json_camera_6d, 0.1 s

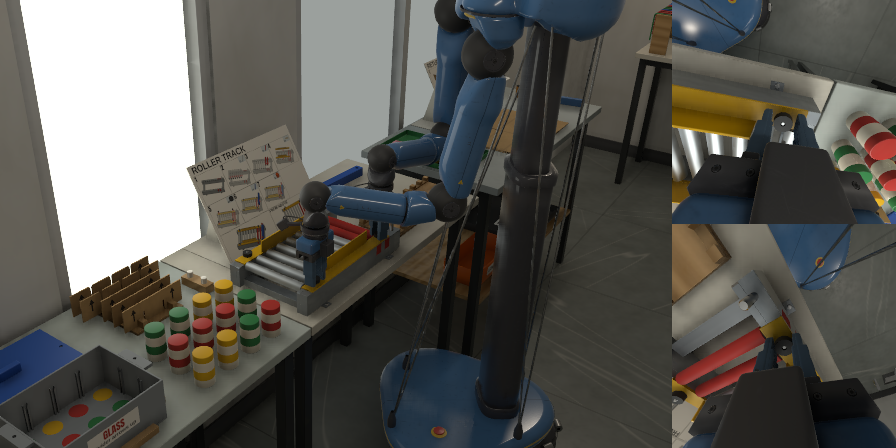R 118 24 2092, -1 88 47, 57 39 -72, 24. L -52 133 1879, -1 88 47, -56 38 -74, 32. Base. Camera 1081, 2 -88 -47
{"right": {"position": [0.118, 0.024, 2.092], "rotation": [0.823, -0.257, 0.506, 0.568, 0.392, -0.724], "gripper": 0.024}, "left": {"position": [-0.052, 0.133, 1.879], "rotation": [0.828, 0.274, -0.490, -0.561, 0.380, -0.735], "gripper": 0.032}, "base": [0.000, 0.000, 0.000]}

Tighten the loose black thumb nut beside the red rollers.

{"right": {"position": [0.118, 0.023, 2.092], "rotation": [0.825, -0.255, 0.504, 0.564, 0.393, -0.726], "gripper": 0.013}, "left": {"position": [-0.052, 0.134, 1.879], "rotation": [0.979, 0.109, -0.175, -0.206, 0.456, -0.866], "gripper": 0.013}, "base": [0.000, 0.000, 0.000]}
